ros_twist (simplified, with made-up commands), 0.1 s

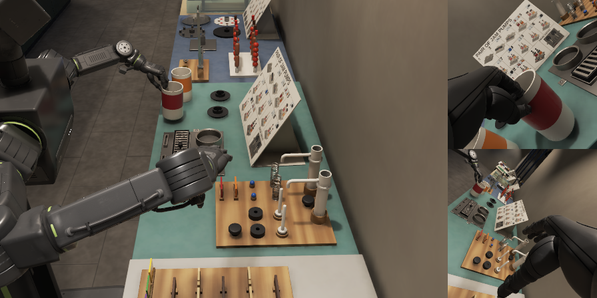R 475 -302 411, 11 32 -94, 30 89 34, 81, tips 13 -10 103, 18 89 104, 3 90 105, -11 90 102, -24 88 86. L 340 597 140, 29 -7 -95, -92 24 -30, 0, tips 12 -34 103, 19 -43 105, 5 -43 105, -8 -34 53, -17 -33 48. Base. Camera 458 -961 957, 6 81 -58, 100 -8 -1

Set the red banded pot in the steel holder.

right_twist: {linear: {x: -0.002, y: -0.003, z: 0.000}, angular: {x: 0.00, y: 0.00, z: 0.00}}
right_gripper: {position: 0.081}
right_thumb: {thumb_x: 0.000, thumb_y: 0.000, thumb_z: 0.000}
right_index: {index_x: 0.000, index_y: 0.000, index_z: 0.000}
right_middle: {middle_x: 0.000, middle_y: 0.000, middle_z: 0.000}
right_ring: {ring_x: 0.000, ring_y: 0.000, ring_z: 0.000}
right_little: {little_x: 0.000, little_y: 0.000, little_z: 0.000}
left_twist: {linear: {x: 0.001, y: -0.002, z: 0.014}, angular: {x: 0.00, y: -0.04, z: 0.00}}
left_gripper: {position: 0.000}
left_thumb: {thumb_x: 0.000, thumb_y: 0.000, thumb_z: 0.000}
left_index: {index_x: 0.000, index_y: 0.000, index_z: 0.000}
left_middle: {middle_x: -0.003, middle_y: 0.004, middle_z: -0.010}
left_ring: {ring_x: 0.001, ring_y: 0.001, ring_z: -0.011}
left_little: {little_x: -0.003, little_y: 0.000, little_z: -0.011}
cmd_vel: {linear: {x: 0.000, y: 0.000}, angular: {z: 0.00}}
